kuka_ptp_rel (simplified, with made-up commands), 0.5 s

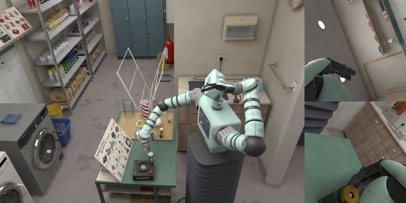R joints 53 40 -76 75 125 -61 -62, 420 -116 935, 0 -1 -100, -25 97 -1, 23, tips 12 21 104, 21 57 105, 5 56 105. L joints 160 93 -54 125 138 -133 52, 155 258 1711, 81 54 -21, -58 69 -44, 81, tips 13 10 103, 18 -89 104, 3 -90 105. Torso joints 443. Base. Camera 545 1124 2340, -11 -81 -57, -98 17 -6

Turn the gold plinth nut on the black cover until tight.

R: PTP_REL {A1 -3.72, A2 7.33, A3 -3.99, A4 19.79, A5 -61.02, A6 23.06, A7 81.11}
R: GRIP(8.1)
L: PTP_REL {A1 0.08, A2 -0.13, A3 -0.05, A4 -0.07, A5 0.03, A6 -0.09, A7 0.09}
